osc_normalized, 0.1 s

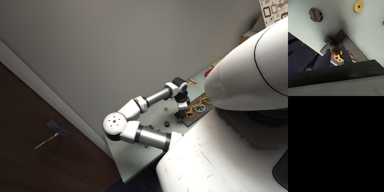R 523 -141 67, -1 -1 -100, 81 -58 0, 33. Base. Camera 148 202 746, 68 -26 -68, -56 -79 -26

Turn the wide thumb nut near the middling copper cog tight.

[0.000, 0.000, 0.000, 0.006, -0.002, -0.025, 0.99, 0.000, 0.000, 0.000]
